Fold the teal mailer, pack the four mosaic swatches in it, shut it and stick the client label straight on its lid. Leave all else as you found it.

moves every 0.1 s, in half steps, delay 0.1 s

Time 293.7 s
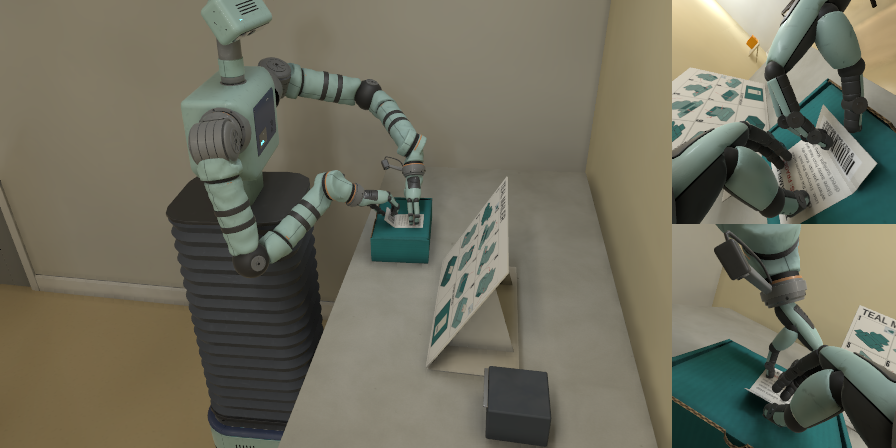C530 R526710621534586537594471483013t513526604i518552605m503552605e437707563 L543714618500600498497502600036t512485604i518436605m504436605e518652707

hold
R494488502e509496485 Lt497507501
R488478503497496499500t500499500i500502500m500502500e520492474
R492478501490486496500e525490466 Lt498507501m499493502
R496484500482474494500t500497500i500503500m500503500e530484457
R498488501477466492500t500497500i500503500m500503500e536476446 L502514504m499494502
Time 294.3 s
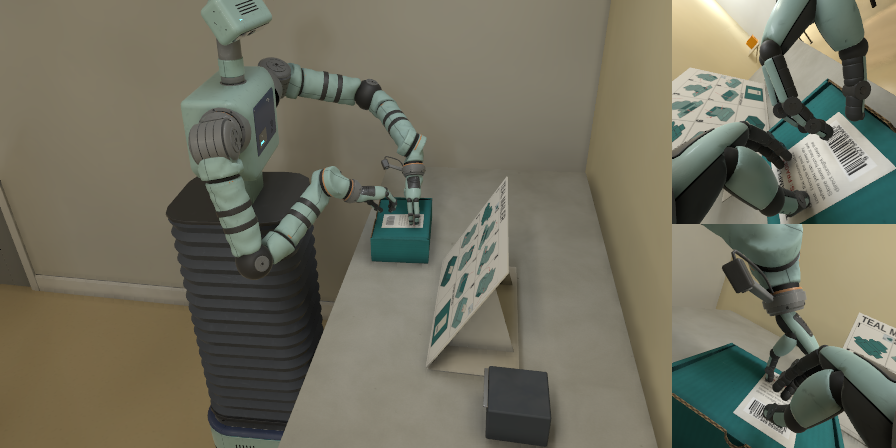C530 R524706621534587535594468488015t513525604i518553605m503554605e441705558 L543713618500600499497501600037t512485605i518436605m504436605e518652707

R500490500474462489500t500497500e542468439
R502492499473462487500t500496500i500503500m500503500e546462439 Lt499507500
R502492499473460487500e548458443
R502492499472460490500t500496500i500504500m500504500e547452448
R503494501473460492500t500498500 Lm500495501
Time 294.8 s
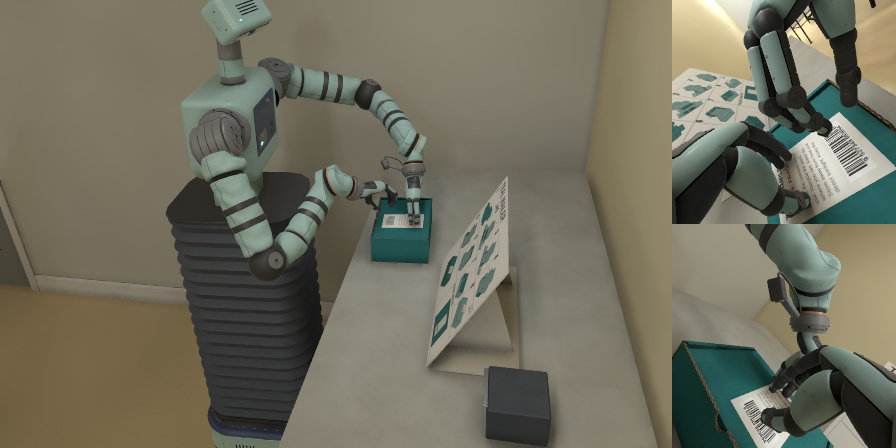C530 R524704621533591524587461530024t513521604i518558605m503558605e452696543 L543713618500600499498501600037t512486605i518436605m503436606e518652707

R505498502472458496500t500497500i500503500m500503500 Lt500506500
R509502501472456501500i500502500m500502500 L500512506t500505500
R512502502473458503500t500498500
R512502502473458503500t500498500i500502500m500502500
R510500502473458503500 L500514504t500503500i500501500m500497501
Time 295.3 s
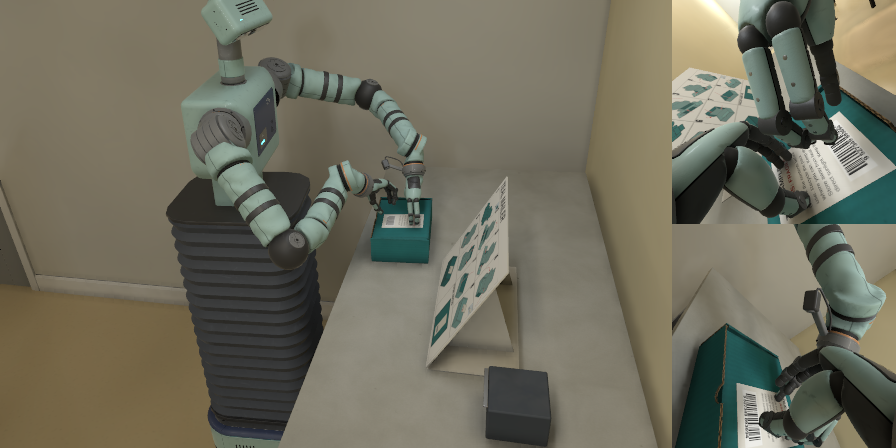C530 R525705620529595512566471570032t513517604i518562605m503562605e467680532 L543714618500600499498501600037t512486604i518436605m504435605e518652707

R509500501473458503500t500498500 L500512504t501496500i500503500m500501500
R509502501473458503500i500501500m500501500 Lt501492499i500505499m500502500
R510504502475462502500 Lm500503500
R509516501486476502500
R508526499 L499512503t500494499i500500501
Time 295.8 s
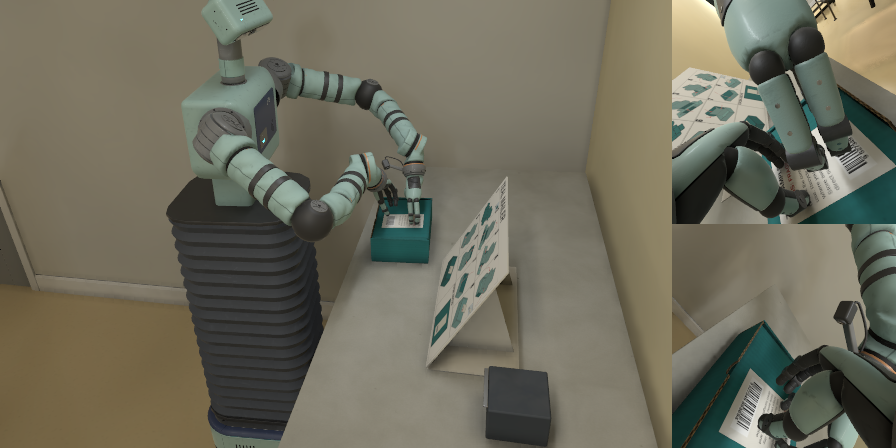C530 R528706620526596497533494594036t512515604i518563605m503564605e482662532 L543714618500600499498501600034t513485604i518440605m504435605e518652707

R506524498 Lt500496500i500498501
R504520498500500500500 Lt500497500m500502500
R502518499 Lt500498500i500497500
R500514500
R500508500 Lt500499500
